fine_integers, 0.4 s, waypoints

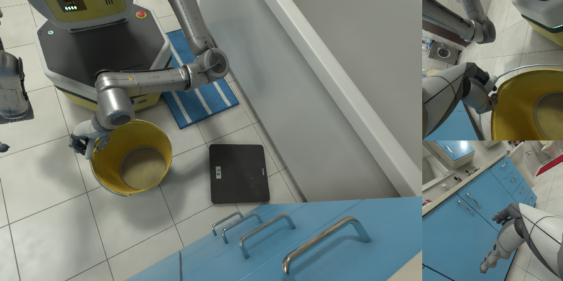R 582 -299 591, 91 38 -18, 39 -92 3, 104, tips 9 -10 133, 25 112 135, 7 113 135, -11 113 131. L 511 -154 310, 36 -19 -91, 56 83 5, 11, tips 18 -46 128, 24 -70 133, 6 -77 133, -11 -82 130. Camera 805 13 995, -23 27 -93, 43 89 15
58198,-29885,59055,-21919,-4811,-18470,10370,877,-994,13308,2491,11222,13493,654,11266,13535,-1140,11305,13135,51051,-15372,31000,8155,26022,-1061,1106,1845,-4631,12759,2368,-6991,13255,635,-7722,13328,-1127,-8160,13045

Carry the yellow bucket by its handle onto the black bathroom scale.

58195,-29886,59058,-21931,-4818,-18482,10370,877,-993,13308,2491,11221,13493,655,11266,13535,-1140,11305,13136,53205,-12666,34132,7593,26634,-3979,799,1653,-4289,13077,2382,-6534,13392,634,-6923,13414,-1127,-7960,13045
